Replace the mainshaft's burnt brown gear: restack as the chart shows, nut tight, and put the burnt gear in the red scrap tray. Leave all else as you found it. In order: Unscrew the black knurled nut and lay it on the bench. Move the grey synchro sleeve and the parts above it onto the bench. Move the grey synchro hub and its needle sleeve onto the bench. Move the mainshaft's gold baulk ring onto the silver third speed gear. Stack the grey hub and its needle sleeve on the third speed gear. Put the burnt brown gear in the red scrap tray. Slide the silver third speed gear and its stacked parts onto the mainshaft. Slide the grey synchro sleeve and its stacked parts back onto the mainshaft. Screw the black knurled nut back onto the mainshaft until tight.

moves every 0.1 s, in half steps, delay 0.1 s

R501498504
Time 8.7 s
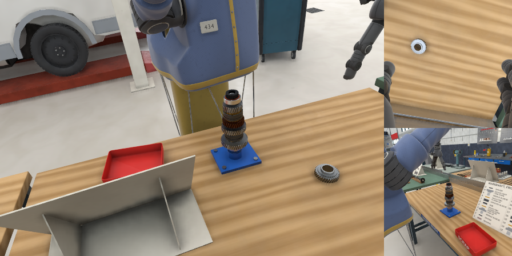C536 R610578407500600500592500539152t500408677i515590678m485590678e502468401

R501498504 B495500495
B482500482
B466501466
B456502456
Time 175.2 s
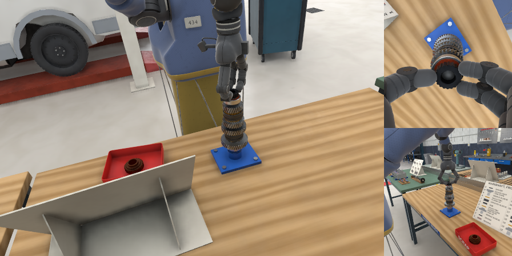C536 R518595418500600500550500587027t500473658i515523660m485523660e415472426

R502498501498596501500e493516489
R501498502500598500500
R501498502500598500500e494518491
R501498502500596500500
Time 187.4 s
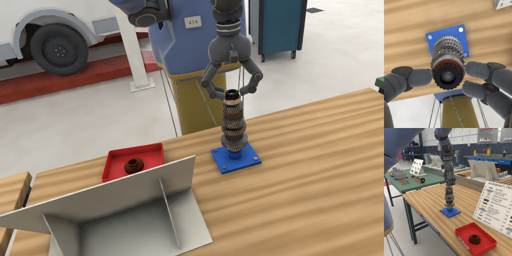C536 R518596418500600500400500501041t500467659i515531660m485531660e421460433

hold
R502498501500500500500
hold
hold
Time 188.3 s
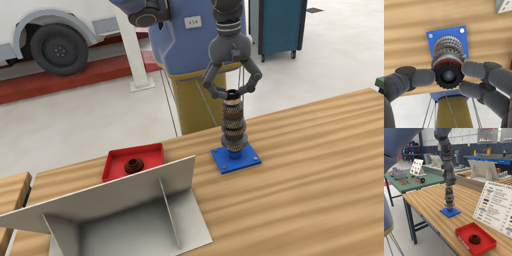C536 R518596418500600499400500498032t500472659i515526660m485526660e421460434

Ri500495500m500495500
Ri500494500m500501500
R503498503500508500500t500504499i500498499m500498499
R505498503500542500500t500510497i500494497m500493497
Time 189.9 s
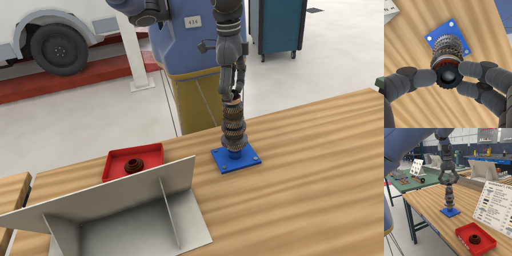C536 R518596418500600500544500590027t500473658i515523661m485523661e417470427

R501498502499596498500e489520490
R501498502500596500500
R501498502500588500500e496516491
R501498502500574500500
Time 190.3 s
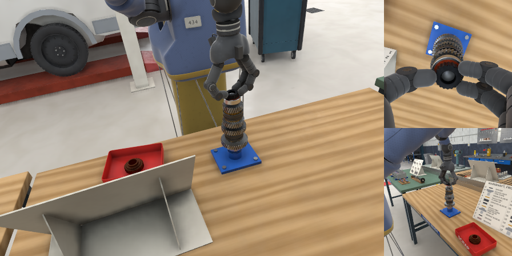C536 R518596418500600500592500540027t500473658i515523661m485523661e415473425

R499498502500562500500
R499498502500556500500e495510497
R499498502500556500500
R499498502500556500500
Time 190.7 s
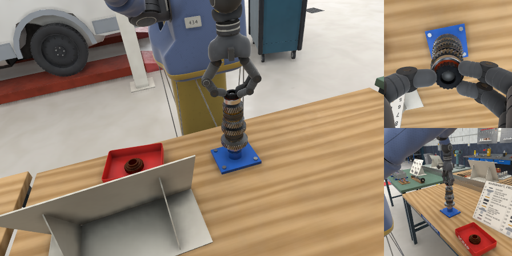C536 R518596418500600500600500494027t500473658i515523661m485523661e414476424

R499498502500556500500t500514494m500485492
R499498502500556500500e499508496
R499498502500558500500
R498498501500558500500
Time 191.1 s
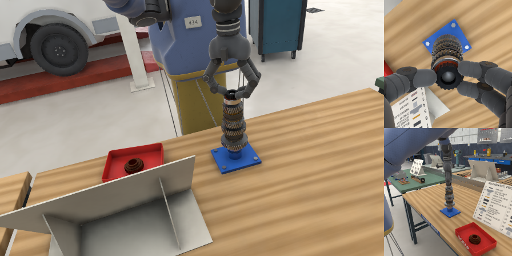C536 R518596419501600500589499455027t500473658i515522661m485524661e414477423

R498498499500550500500
R495498497500528500500
R493498496500512500500i500490493m500482491
Rt500514493m500484493
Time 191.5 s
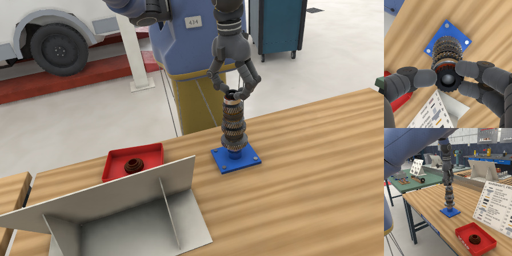C536 R519596419500600500575500433025t500474658i515519661m485525661e414479421

hold
Rt500508496i500494496m500490496
R493496496500502500500t500501500i500499500m500498500
Rt500498500i500501500m500501500
R492498494500506500500t500497500i500503500m500502500
Rt500496500i500504499m500503499
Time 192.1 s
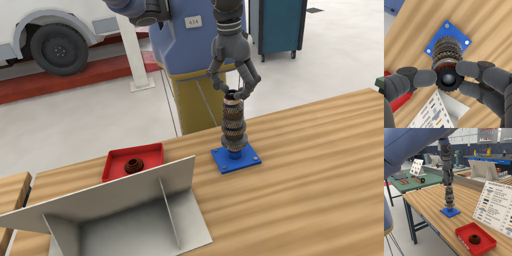C536 R519596419501600500575500434028t500473658i515520662m485527662e414479422

R495498495t500494500i500509499m500505499
Rt500493501i500515499m500508499
Rt500496501i500517499m500505500
R498496499500500500500m500502500
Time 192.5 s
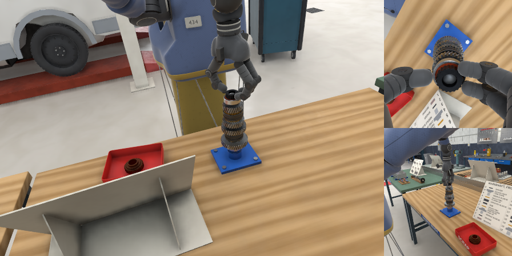C536 R518596419500600500573500432039t500467658i515526660m485532661e413480421

Ri500502500
hold
Ri500497501
R502496501t500498502i500502505m500503504
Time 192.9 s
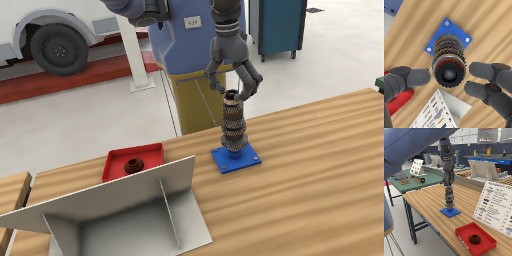C536 R518596418500600500573500432047t500465659i515536660m485534661e413479422

R501486502t500494510i500511517m500512517e497494505
R501472502t500484517i500511515m500511515e497484511
R501446504e493472520
R503418503i500505504m500506504e489462528
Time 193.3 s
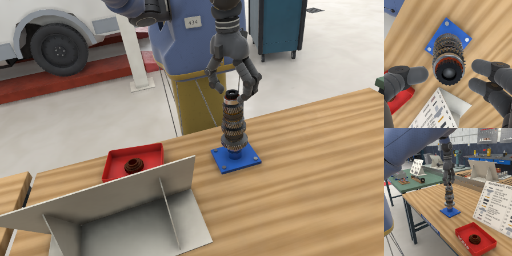C536 R518593418500600500573500432064t500458669i515545674m485545674e413477423

R503404503t500496502i500504502e488456534
R503404503t500500499e493456535
R501424504t500500499e497454536
R503450503e504450538
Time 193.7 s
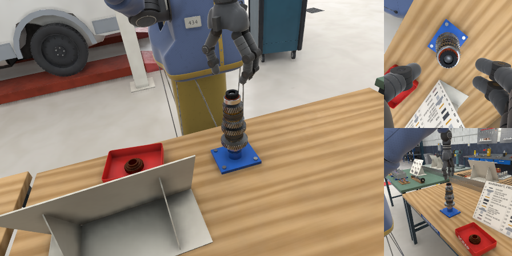C536 R518575418501600500573499432080t500448676i515550678m485551678e411468430

R502474501t500499501e505466526
Re501488510
hold
hold
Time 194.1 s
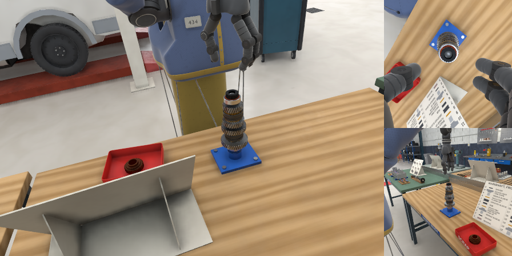C536 R518568418500600500573500432080t500448677i515550678m485551678e411460436

hold
hold
hold
hold
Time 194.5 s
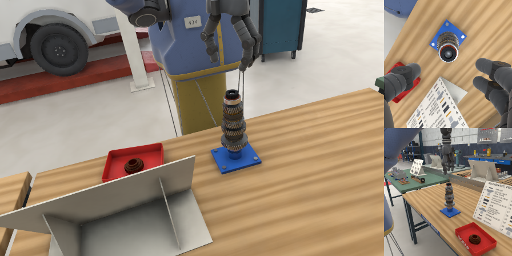C536 R518568418500600500573500432080t500448677i515550678m485551678e411460436

hold
hold
hold
hold
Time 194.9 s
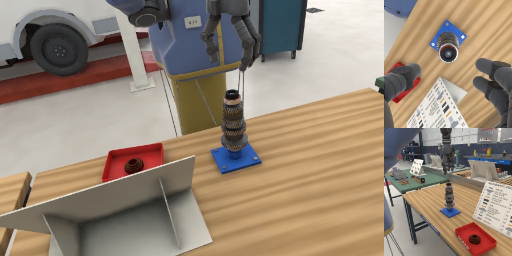C536 R518568418500600500573500432080t500448677i515550678m485551678e411460436

hold
hold
hold
hold
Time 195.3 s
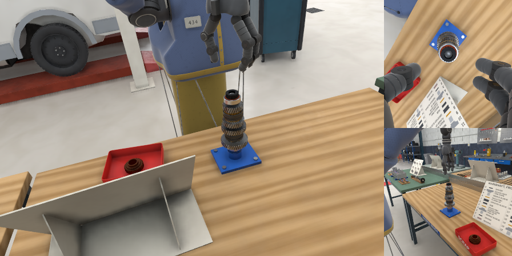C536 R518568418500600500573500432080t500448677i515550678m485551678e411460436

done
